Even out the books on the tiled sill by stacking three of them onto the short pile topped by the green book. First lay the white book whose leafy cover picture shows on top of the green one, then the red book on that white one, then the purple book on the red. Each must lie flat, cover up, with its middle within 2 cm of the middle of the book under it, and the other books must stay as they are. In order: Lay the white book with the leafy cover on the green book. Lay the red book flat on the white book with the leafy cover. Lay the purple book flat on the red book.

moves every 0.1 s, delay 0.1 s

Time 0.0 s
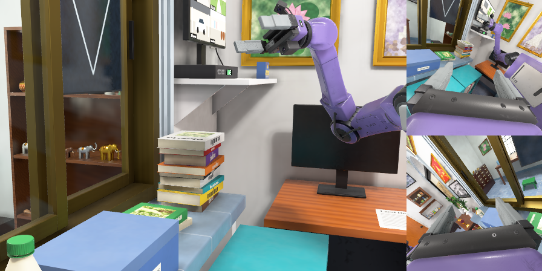C508 R527479491414507449456544579094e612536562 L572510375475507597594479525094e665479324

hold
R498503506503501499500
R495508514508501498500
R490515526514502496500
R487520535518503494500
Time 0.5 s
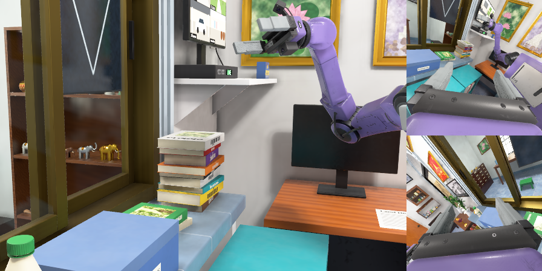C508 R526480494414510450457540581094e612536562 L572510375475507597594479525094e665479324

R484524541521504493500
R484525543523504493500
R484525544524504493500
R484524544524505492500
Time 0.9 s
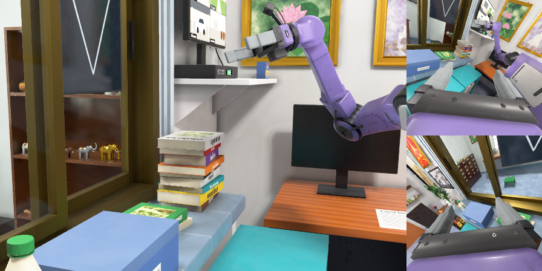C508 R521488507414527458463523590094e615534563 L572510375475507597594479526094e665479324

R484524545523505492500
R484524545523505492500
R484524545523504493500
R484523545523504493500
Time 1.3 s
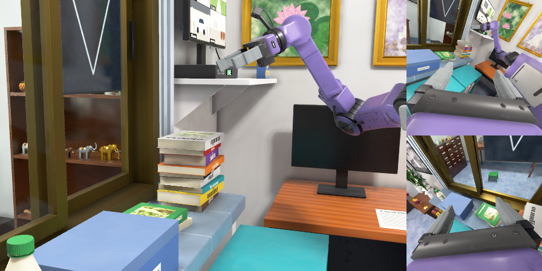C508 R516496521415544472469501595094e616530565 L572510375475507597594479526094e665479324

R484523546523505493500
R485523546524505493500
R485523546524505493500
R485522546524505493500
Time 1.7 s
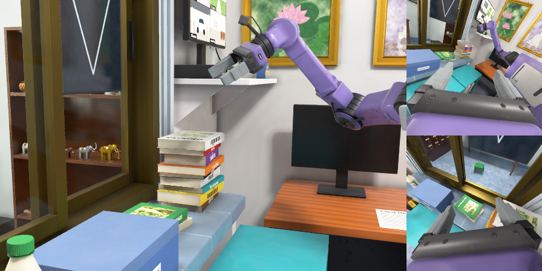C508 R510503536418556489472478594094e616526565 L572510375475507597594479526094e665479324

R485522546523505493500
R485522546523505493500e497486501
R485521546523504493500e497486501
R485521546523504493500
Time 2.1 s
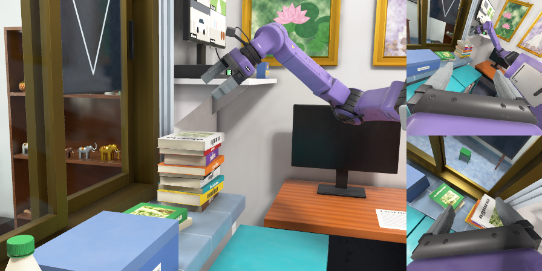C508 R505511552423563509474456586094e615523566 L572510375475507597594479526094e665479324

R485520546523504493500
R485520546524505493500
R485520545524505493500
R485520545524505493500
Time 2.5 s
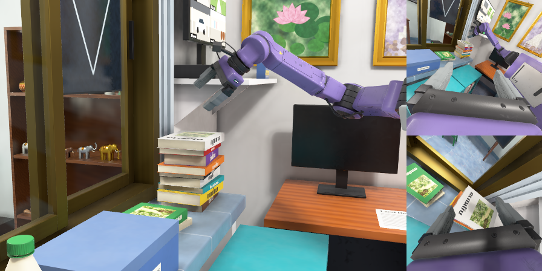C508 R500518567429564529473437573094e614519566 L572510375475507597594479526094e665479324

R486520545523504493500
R486519546524504493500
R486518545523504494500
R486518543523504494500
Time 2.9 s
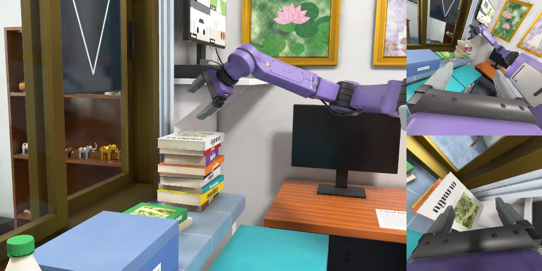C508 R496524582437560549470423556094e610517565 L572510375475507597594479526094e665479324

R487519536519503495500
R489523528515502496500
R491525518509502498500
R493525510
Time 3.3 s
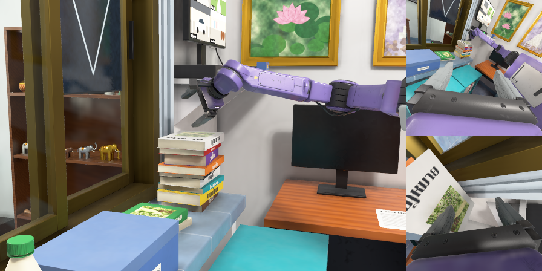C508 R491531594442552563467414540094e606516564 L572510375475507597594479526094e665479324

R495519504
R498512501
hold
hold
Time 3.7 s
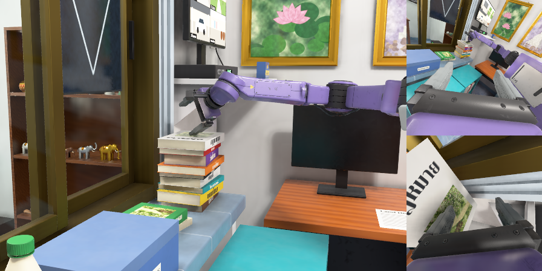C508 R490537596443550565467413538093e605516564 L572510375475507597594479526094e665479324

hold
R500502500
R500504500
R501506500
R508506497
R517506494
R525506492
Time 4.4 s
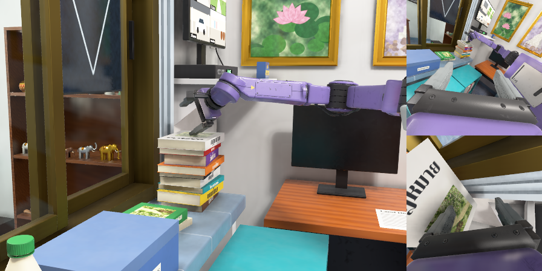C508 R490537595442549565468413537092e605516564 L572510375475507597594479526094e665479324

R528505493
R525499494
R522493495500500499500
R522488493502498502500e523500504
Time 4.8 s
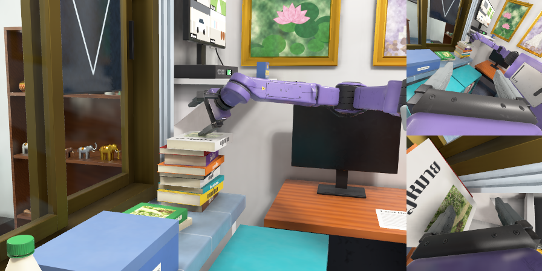C508 R498537592442549565468413537092e613517566 L572510375475507597594479525094e665479324

R524485491505497506500e532500505
R531487488508495510500
R537491485511493513500
R541492483513491516500
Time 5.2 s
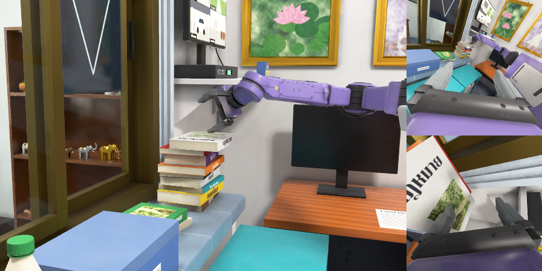C508 R506533590438544565471410532094e623517568 L572510375476507597594479525094e665479324

R542496482514490517462
R540500482513489516500
R534506484512488515500
R524519487510485512500
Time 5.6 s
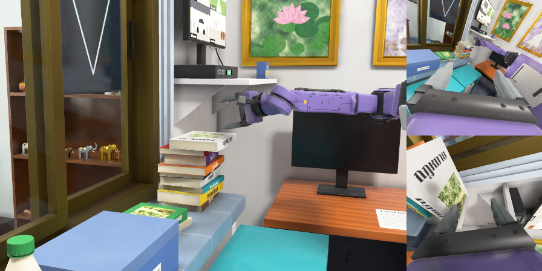C508 R520531584425521563485402516058e643522566 L572510375475507597594479525094e665480324

R514533492508482510500e538517483
R506545495506479508500e526498490
R503549497504478506500e514490495
R499546498503480504500e504495499
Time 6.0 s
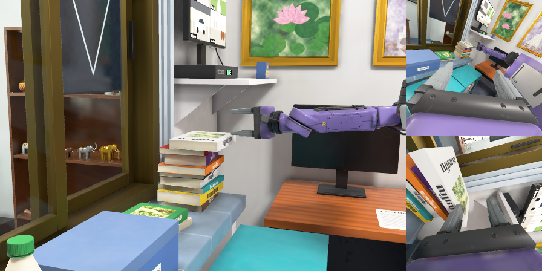C508 R526539581414505550497400504056e656528561 L572509375475507597594479526094e665479324

R493536500502485502500e496504501
R482522504501491501500e480499508
R471511509e467489514
R466503511e461487515
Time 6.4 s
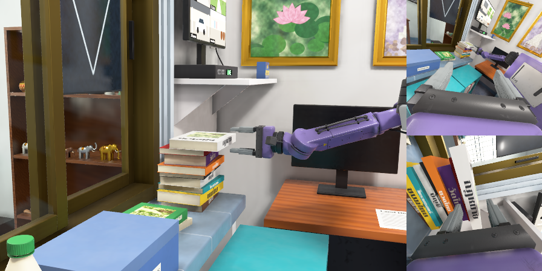C508 R524552581406500533500400500056e656527561 L572510375475507597594479526094e665479324

R467501511e464490512
R477500507
R488499504
hold
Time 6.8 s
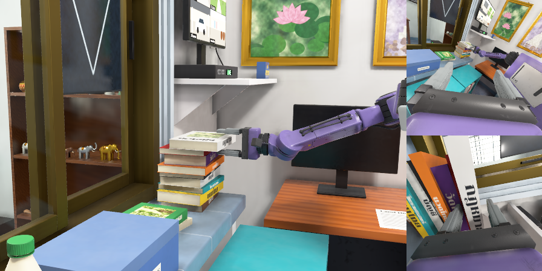C508 R513553584405500532500400500056e644524565 L571510375475507597594479526094e665479324

hold
hold
hold
R500500500500500500460
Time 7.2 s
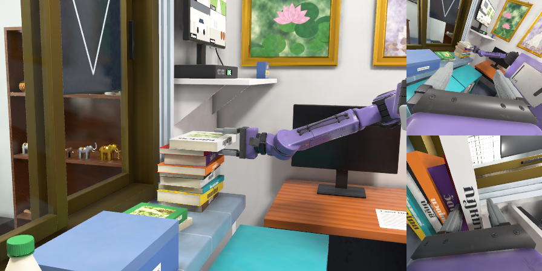C508 R513552585405500532500400500056e643523566 L572510375475507597594479526094e665479324

R500500500500500500460
R501500500500500500460
R501499500500500500490
R500494499501500500490
R499483496501500501490
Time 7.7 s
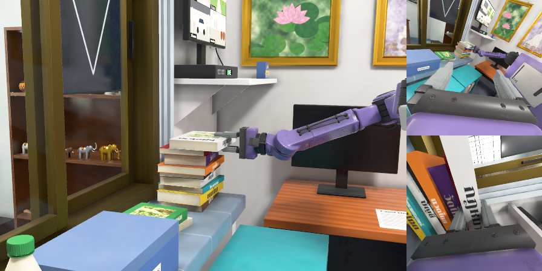C508 R513553585405500532500400500033e643523566 L572510375475507597594479526094e665479324

R496477488
R492476475
R487482460501500503500
R482489447
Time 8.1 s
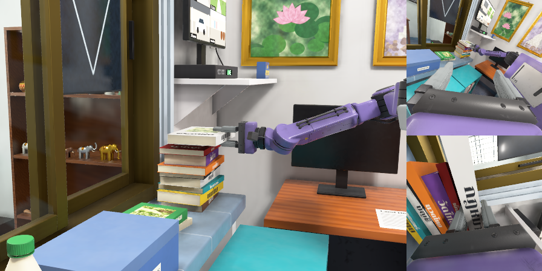C508 R511547581405500532500400500033e643519566 L571510375475507597594479526094e665479324

R478495439501501502500
R476498436
R476499435
R477498434500500501500
